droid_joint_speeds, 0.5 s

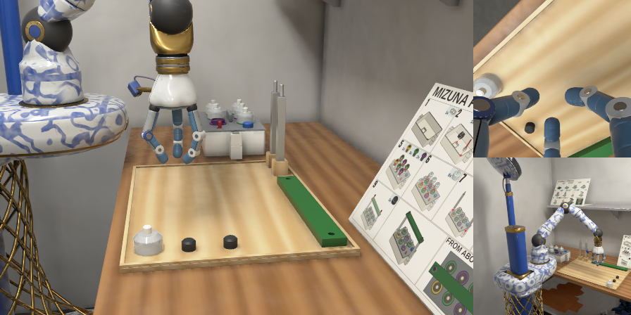R joints 19 43 -45 105 39 49 -105, 339 -368 137, 0 -1 -100, 93 38 0, 32, tips 0 -24 146, 21 12 146, -21 12 147. Torso joints 586. Base. Camera 315 -1283 394, 14 95 -28, 99 -15 0

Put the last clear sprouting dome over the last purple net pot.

[0.58, 0.35, 0.12, -0.55, 0.07, 0.18, -0.26, 0.77, 0.000, 0.000, 0.000, 0.000, 0.000, 0.000, 0.000, 0.000, 0.000, 0.000, 0.000, 0.000, 0.000]
